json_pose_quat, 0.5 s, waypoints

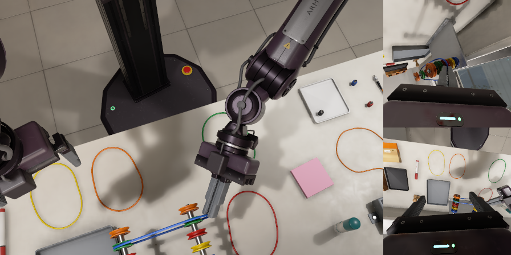R 447 -348 362, 0 0 -100, 0 100 0, 110. L 599 -127 183, 59 -70 -42, 80 42 42, 2. Camera 679 -207 915, -31 17 -93, 50 87 -1
{"right": {"position": [0.447, -0.348, 0.362], "rotation": [0.001, 0.001, -1.000, -0.001], "gripper": 0.110}, "left": {"position": [0.599, -0.127, 0.183], "rotation": [0.530, 0.526, 0.656, -0.105], "gripper": 0.002}}

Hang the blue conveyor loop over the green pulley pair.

{"right": {"rotation": [0.001, 0.001, -1.000, 0.000]}, "left": {"position": [0.595, -0.143, 0.201], "rotation": [0.490, 0.578, 0.652, -0.032], "gripper": 0.000}}
